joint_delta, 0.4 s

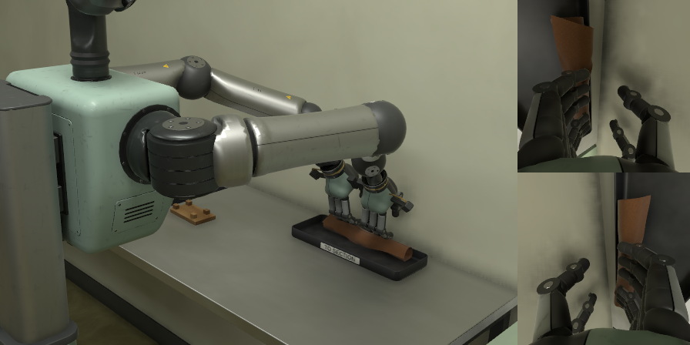R joints 94 24 -113 72 -44 -12 -42, 771 -135 79, 55 10 -83, -83 1 -55, 42, tips 0 -31 145, 23 28 146, 0 29 147, -23 30 147. L joints 94 -3 -118 55 -47 -8 -29, 772 -39 81, 56 -9 -82, 83 0 56, 42, tips 0 30 145, 23 -29 147, 0 -29 147, -23 -29 147. Torso joints 727. Base. Camera -534 -1041 759, 65 68 -34, 73 -69 1

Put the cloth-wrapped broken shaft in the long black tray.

R561562535631389519564501t500499500i500500500m500500500r500500500 L568570557667404501569499t500500500i500500500m500500500r500499500 B500500500
